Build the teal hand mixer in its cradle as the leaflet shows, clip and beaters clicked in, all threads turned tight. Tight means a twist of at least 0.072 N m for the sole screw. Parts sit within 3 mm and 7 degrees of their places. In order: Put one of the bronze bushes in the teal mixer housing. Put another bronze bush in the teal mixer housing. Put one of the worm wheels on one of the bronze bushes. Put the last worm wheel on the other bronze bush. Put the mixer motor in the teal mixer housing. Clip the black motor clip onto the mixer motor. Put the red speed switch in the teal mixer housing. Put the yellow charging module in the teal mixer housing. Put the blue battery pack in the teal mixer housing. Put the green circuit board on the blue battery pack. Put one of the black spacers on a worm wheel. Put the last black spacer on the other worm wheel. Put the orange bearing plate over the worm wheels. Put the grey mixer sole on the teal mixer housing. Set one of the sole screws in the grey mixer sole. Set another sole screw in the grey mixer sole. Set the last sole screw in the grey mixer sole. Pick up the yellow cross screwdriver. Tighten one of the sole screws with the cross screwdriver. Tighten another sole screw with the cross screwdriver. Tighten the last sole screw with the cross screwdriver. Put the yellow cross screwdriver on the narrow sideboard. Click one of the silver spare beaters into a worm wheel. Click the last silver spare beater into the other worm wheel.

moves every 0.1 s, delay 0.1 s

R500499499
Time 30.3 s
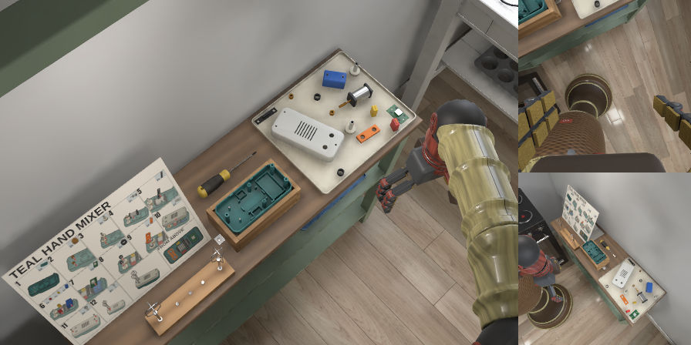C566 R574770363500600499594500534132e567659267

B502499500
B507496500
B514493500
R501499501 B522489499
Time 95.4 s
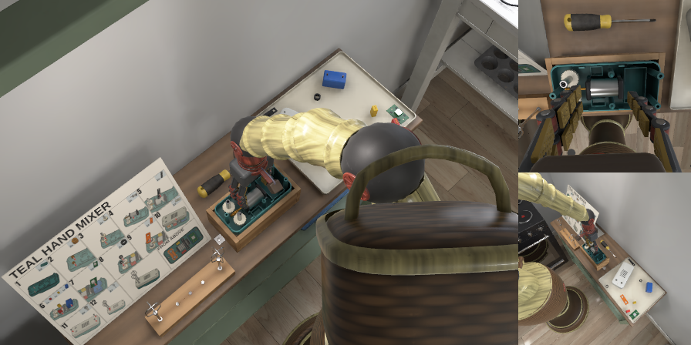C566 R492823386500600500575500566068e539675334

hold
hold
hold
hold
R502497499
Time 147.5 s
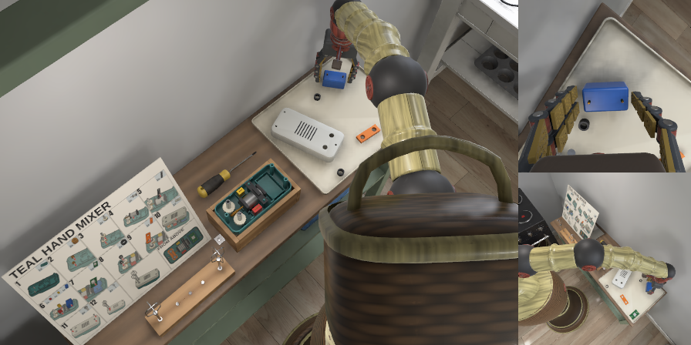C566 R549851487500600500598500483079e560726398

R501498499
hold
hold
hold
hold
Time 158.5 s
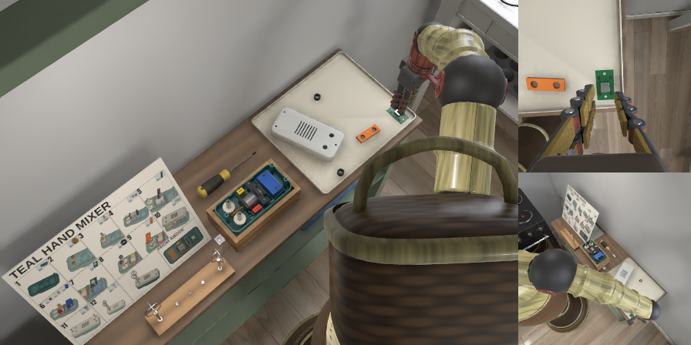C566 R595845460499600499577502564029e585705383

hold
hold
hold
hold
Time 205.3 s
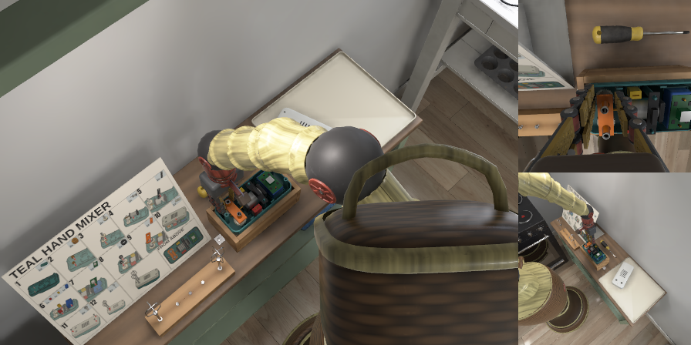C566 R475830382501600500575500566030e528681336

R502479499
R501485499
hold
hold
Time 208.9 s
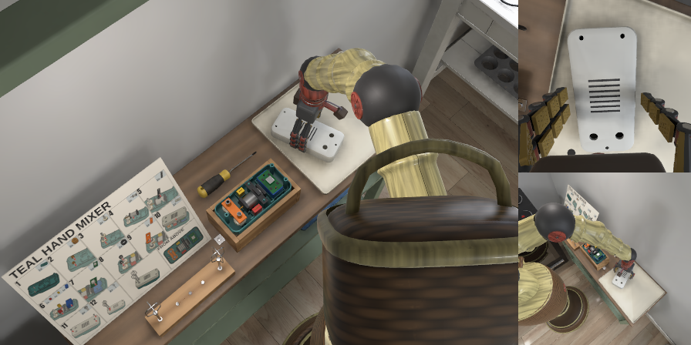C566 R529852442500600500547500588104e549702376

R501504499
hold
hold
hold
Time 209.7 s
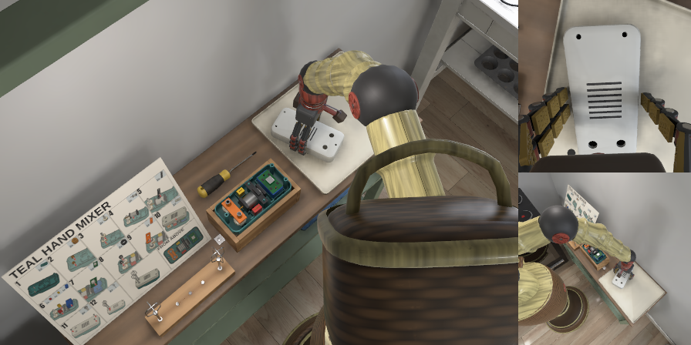C566 R529855442500600500547500588105e549704377

R501498499
hold
hold
R501497499
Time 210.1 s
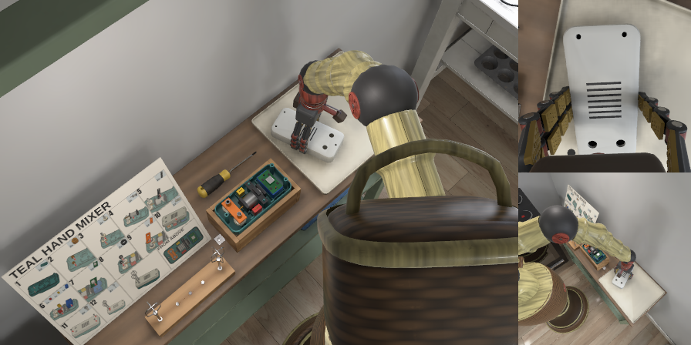C566 R529855442500600500547500588091e549704377

R501489499
R501478499500502500493
R499463496500510500504
R496452491500519500500
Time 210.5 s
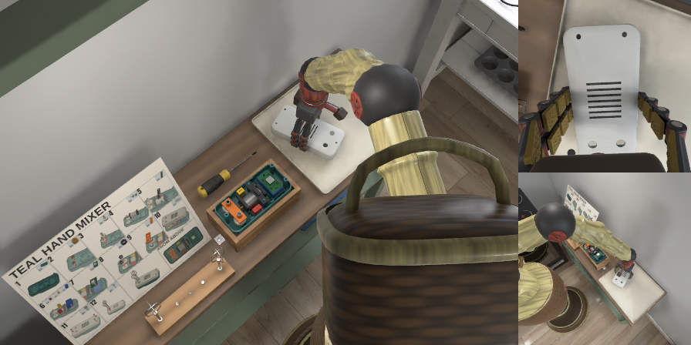C566 R529850442500600500550500587091e549702376

R490447485500527500500
R486449478499532500500
R481455471499537501500
R478461467499539501500
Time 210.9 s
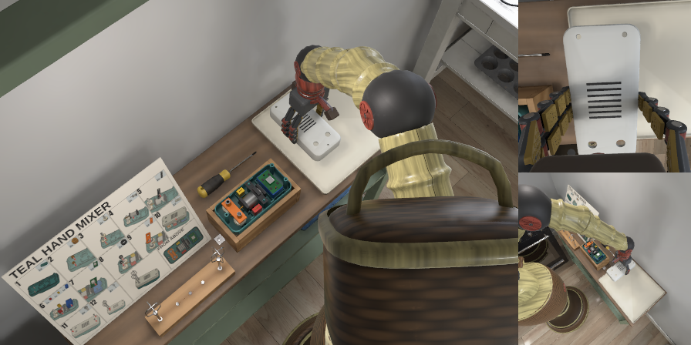C566 R524830435500600501580499560091e550689364

R476467464499540501500
R475472462499541501500
R474477460498541501500
R473480458498540501500
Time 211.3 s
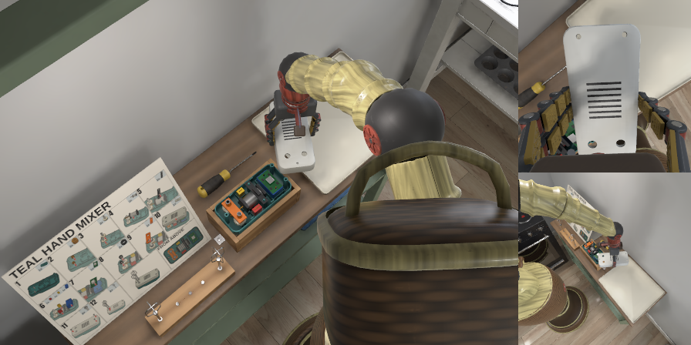C566 R514817420500600501600500506091e549678350

R472485456499540501500
R470489455499540501500
R469494453499537501500
R470499454499532501500
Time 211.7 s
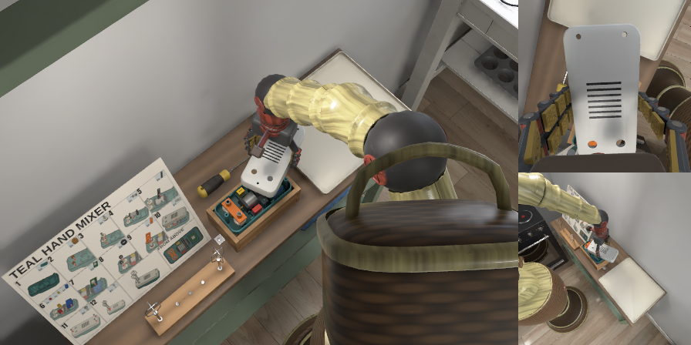C566 R502812402501600501587500451091e547673337

R474507460499525501500
R480513469498517502500
R489516482499509502500
R497515493499503501500
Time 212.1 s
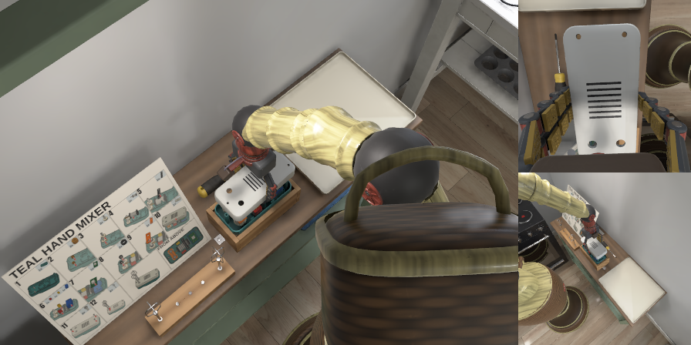C566 R492816387500600500567500426091e543672331

R501509499
hold
hold
R502498498
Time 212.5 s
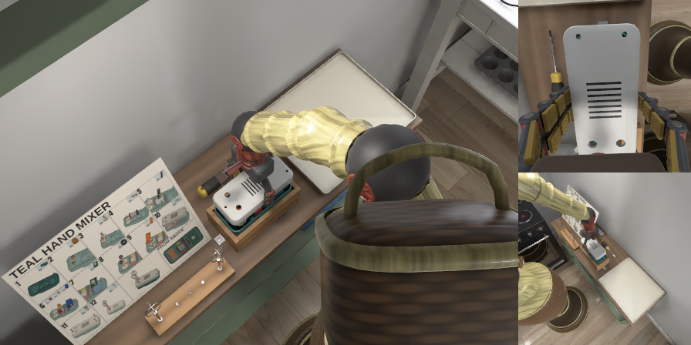C566 R492820387500600500566500425091e541674333

hold
hold
R501499500
R500502500
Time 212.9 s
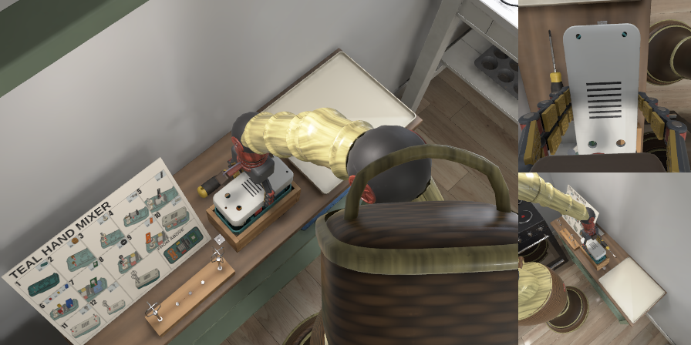C566 R492820386500600500566500425091e541674333

R501503499500499500500
R501504499
R501503499
R501504499
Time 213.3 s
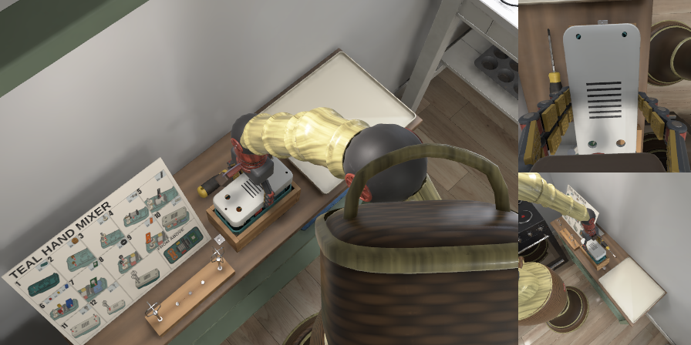C566 R492822386500600499567499426091e540675334

R501503499
R502503499
R502503500
R502504500
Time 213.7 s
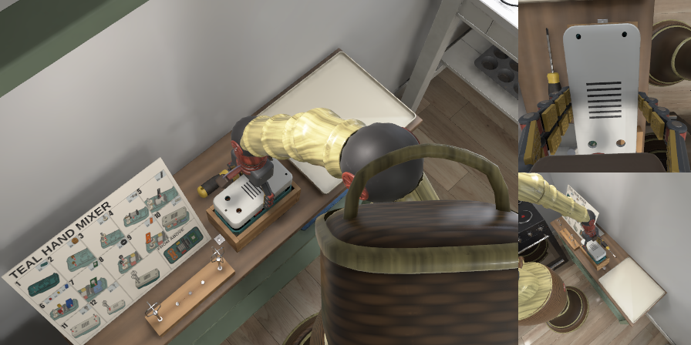C566 R492824386500600500567500426091e539676335

R501504499
R501504499
R501504499
R501504499
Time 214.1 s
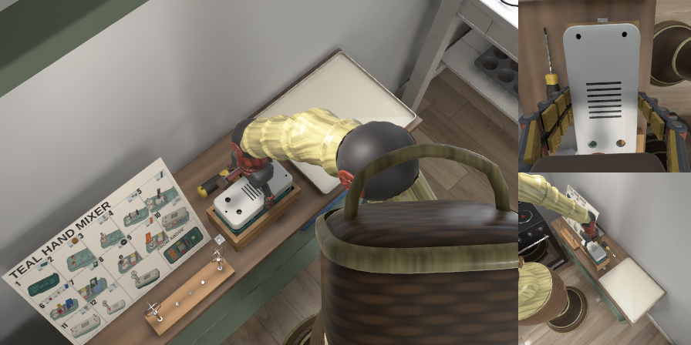C566 R492826386500600500567500426091e538677336

R502504499
R502503499
R501503499
R501503500
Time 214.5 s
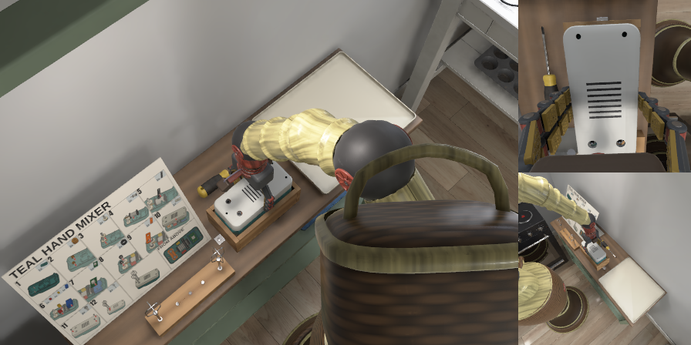C566 R492829386500600500567500426091e537678337

R501504500
R502505499
R501498500500500500500
R501498499
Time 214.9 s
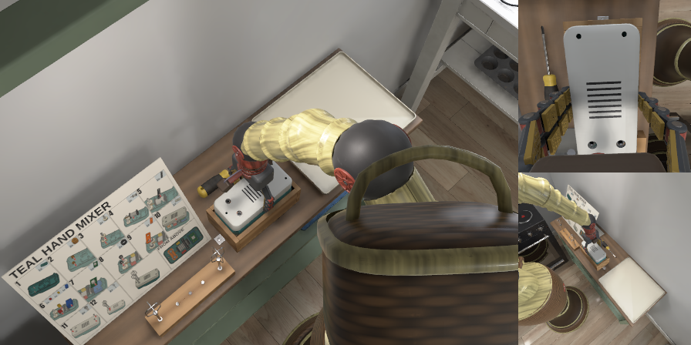C566 R492830386499600500567500426091e537679338

hold
hold
R502498499
hold
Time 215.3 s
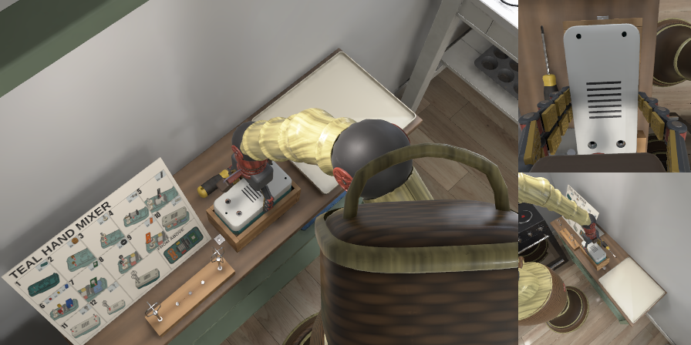C566 R492830386500600499567500426091e537679338

hold
R501498499501500499500
R501498500501501497500
R501498500501501496500
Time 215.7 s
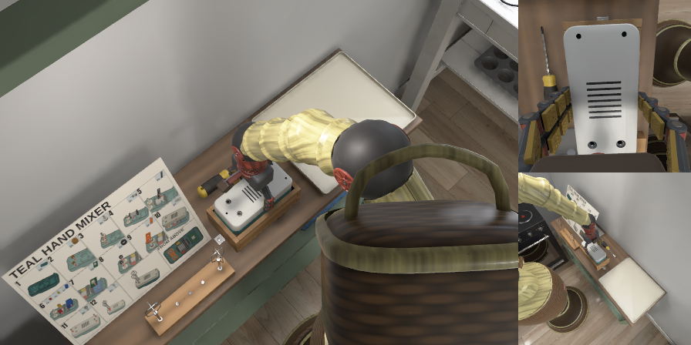C566 R492830386501600500567500425091e537679337

R501499500
hold
R501499499
R501500499
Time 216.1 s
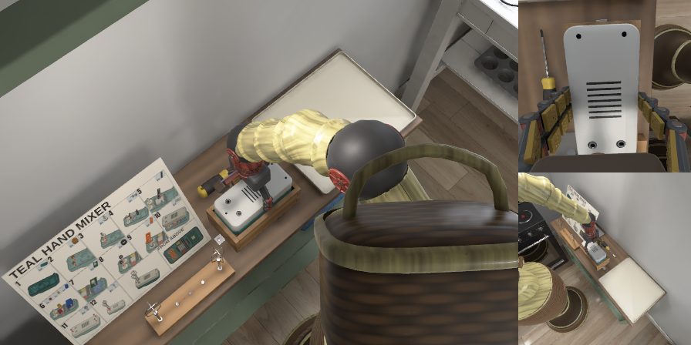C566 R492830387504600501566498425091e535679338

R501502499
R501502500
hold
hold
R501501499500500500510
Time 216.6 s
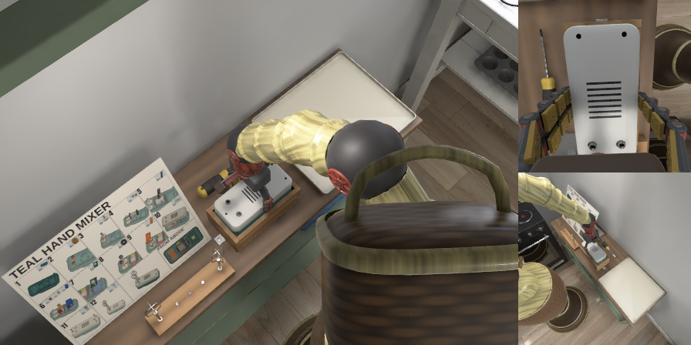C566 R492831387504600501566498425091e535680338

hold
hold
hold
hold
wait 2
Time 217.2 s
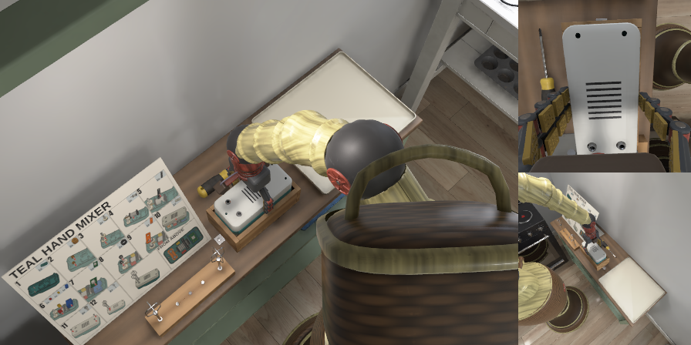C566 R492832387504600501566498425099e534680338

hold
R502496500
R501489500
R501481500
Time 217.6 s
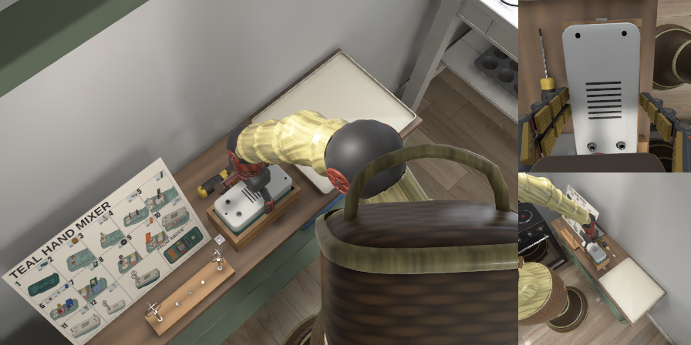C566 R492832387504600501566498425102e535680338

R501478499
R502482498
R502489498
hold
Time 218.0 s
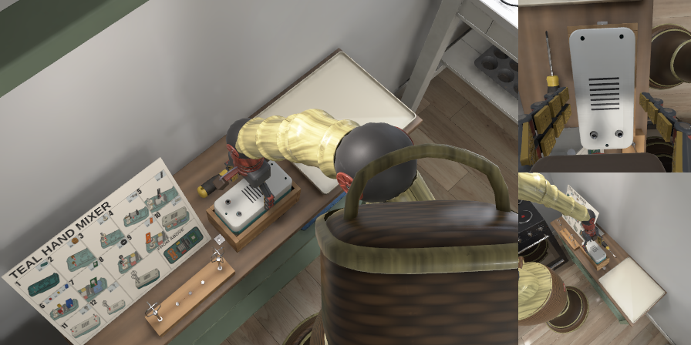C566 R492824387503600501566498425101e538676335

R501499500
hold
R501497499500500500460
R499489497500501500460
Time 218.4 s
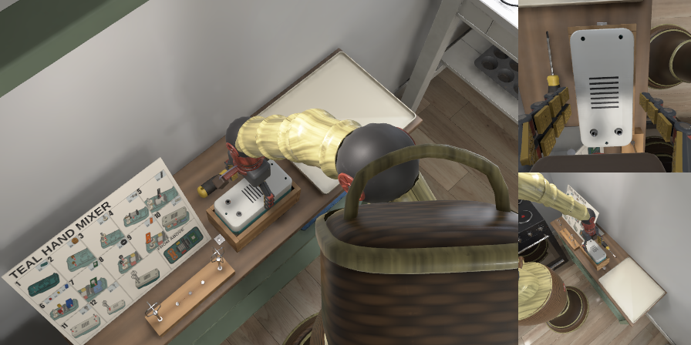C566 R492824387504600501566498425102e538676335

R494482493500501501460
R480480486500501501500
R466483480500502500500
R455487477500503500460
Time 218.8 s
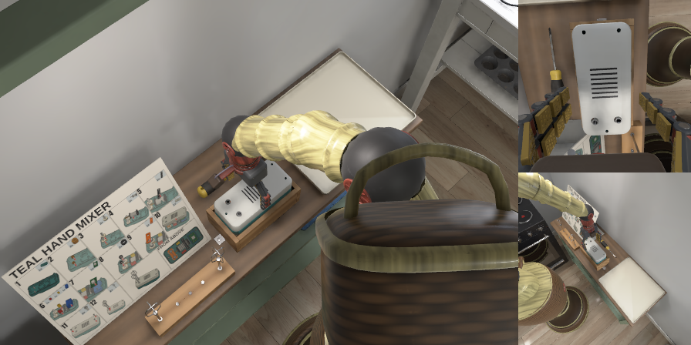C566 R488818384503600501565499424098e539674331

R451492475499503501460
R452496472499503501460
R455499468499504502460
R460502462499504502460
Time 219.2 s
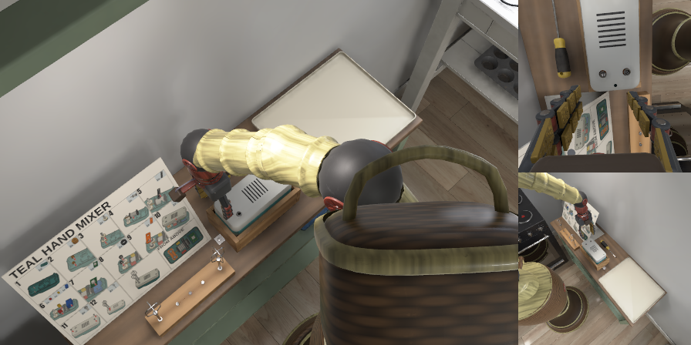C566 R468815374504600501562499422064e530675328

R466504457499504502460
R474507452500504502500
R481510448500505502500
R488513446499505502500
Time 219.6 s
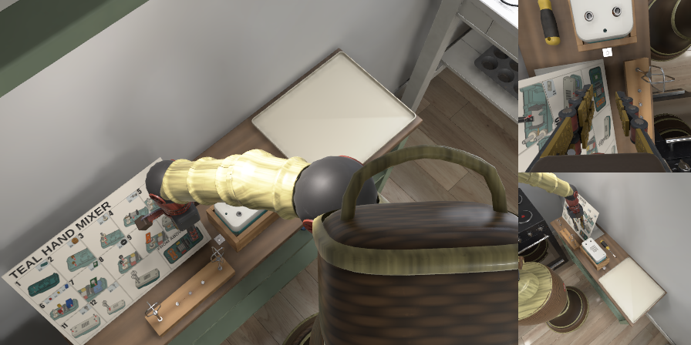C566 R454817356503600501557499418028e523677322

R491517447499504502500
R494523449499504502500
R495528453
R495535463498503501500
